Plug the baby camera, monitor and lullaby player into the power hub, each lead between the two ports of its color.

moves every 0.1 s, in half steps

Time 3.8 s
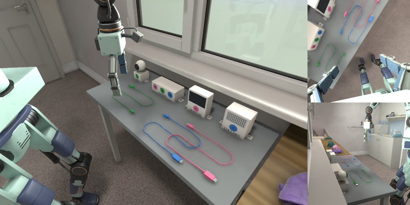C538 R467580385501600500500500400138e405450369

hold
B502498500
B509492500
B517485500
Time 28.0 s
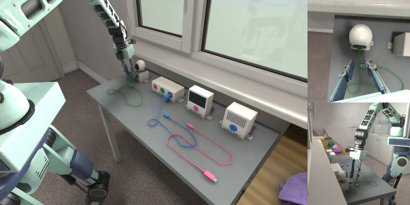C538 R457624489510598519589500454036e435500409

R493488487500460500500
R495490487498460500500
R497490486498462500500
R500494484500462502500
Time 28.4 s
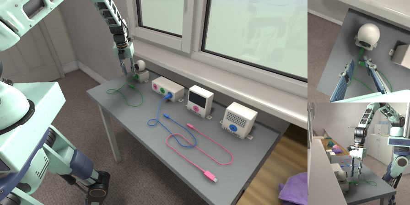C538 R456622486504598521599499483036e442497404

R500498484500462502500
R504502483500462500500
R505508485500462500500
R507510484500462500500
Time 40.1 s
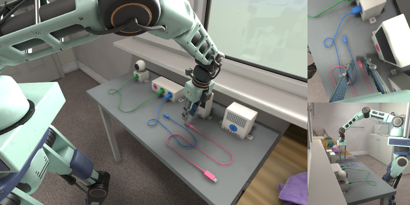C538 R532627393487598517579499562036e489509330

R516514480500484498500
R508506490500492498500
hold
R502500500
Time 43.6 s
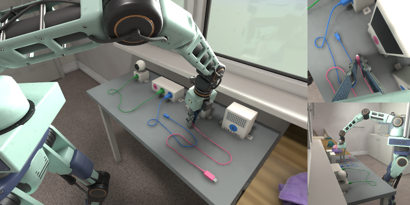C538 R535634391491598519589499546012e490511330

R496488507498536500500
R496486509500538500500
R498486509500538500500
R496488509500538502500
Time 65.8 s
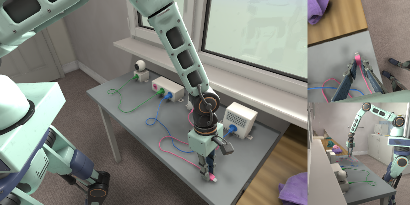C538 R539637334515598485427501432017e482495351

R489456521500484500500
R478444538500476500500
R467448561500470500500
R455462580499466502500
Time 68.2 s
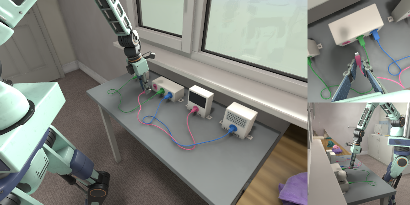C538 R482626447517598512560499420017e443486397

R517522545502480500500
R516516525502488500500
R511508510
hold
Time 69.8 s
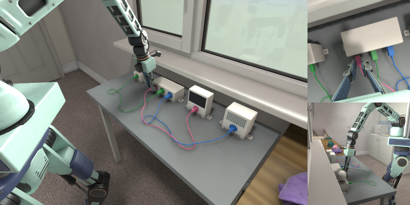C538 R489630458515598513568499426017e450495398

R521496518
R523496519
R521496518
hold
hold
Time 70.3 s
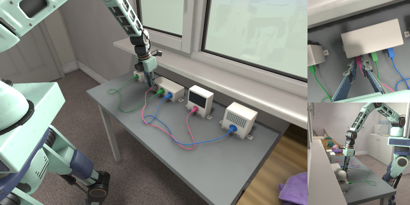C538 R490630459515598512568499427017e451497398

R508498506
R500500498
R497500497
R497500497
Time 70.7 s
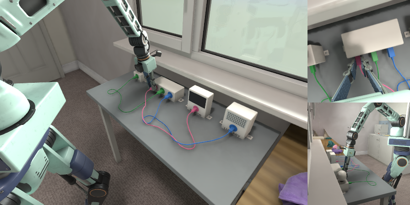C538 R490630459516598514568500426017e449495398

R497500497
hold
hold
R498500499500500500518
R500500500
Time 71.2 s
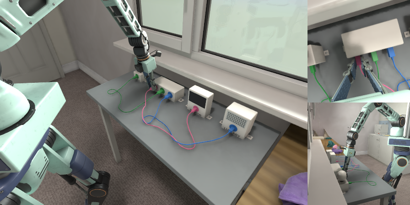C538 R490630459517598515568499426021e449495399

hold
hold
hold
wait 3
R497490495
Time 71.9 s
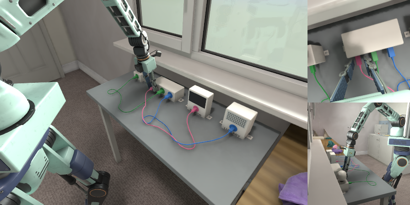C538 R490630459517598514568499426036e449495399

R489478490
R479460480
R469448472
R461442464
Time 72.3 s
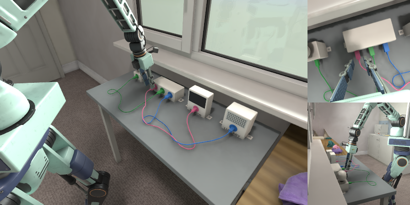C538 R485622455517597515568500426036e446486395

R456442461
R453446458
R452448454
R453452456
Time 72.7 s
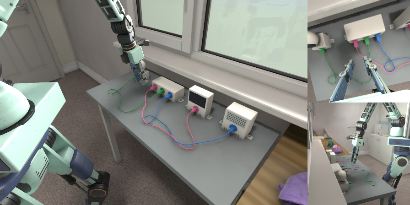C538 R475610445517597515568500426036e438472388

R455456459
R466468469
R479482480
R490494492
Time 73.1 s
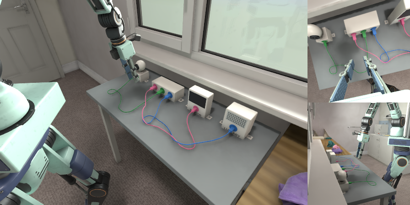C538 R468603439517597515568500426036e432464382

R498498499
hold
hold
hold
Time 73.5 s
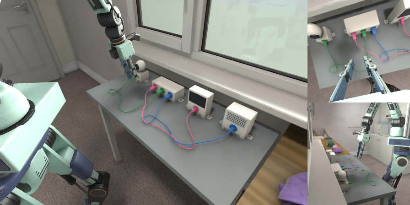C538 R468602438517598515568500426036e431464382

hold
hold
hold
hold
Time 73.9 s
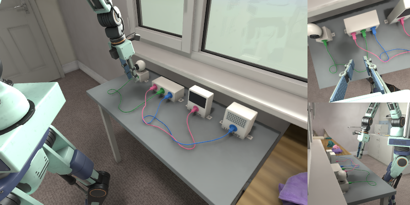C538 R468602438516598515568500426036e432464382

hold
hold
hold
hold
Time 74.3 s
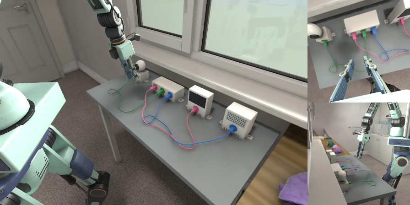C538 R468602438516598515568500426036e432464382

done
